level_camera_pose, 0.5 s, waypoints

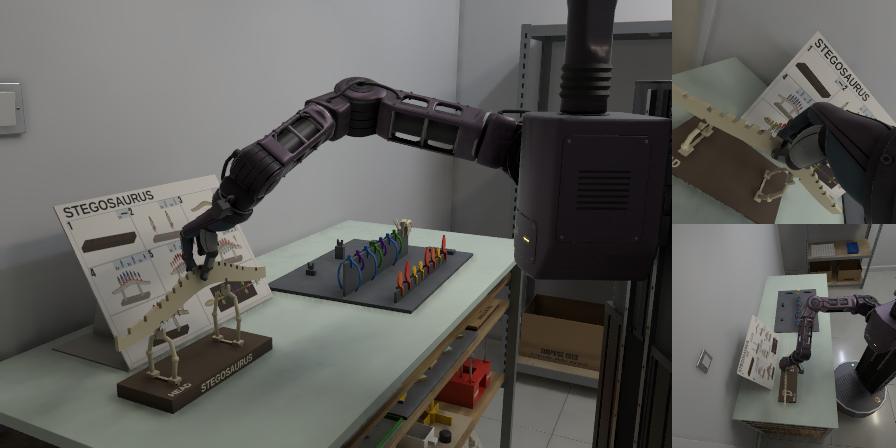R -219 308 996, -5 100 1, -88 -5 46, 1, tips 13 32 104, 19 45 106, 6 45 105, -9 35 47, -18 35 43. Base. Camera 474, 0 22 98, 100 0 0
R445577499495600501412495546001t500500500i500500500m500500500r500500500l500500500 B500500500

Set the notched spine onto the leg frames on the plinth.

R445579499492600502412492546000t502517493i498490496m499492496l501499501
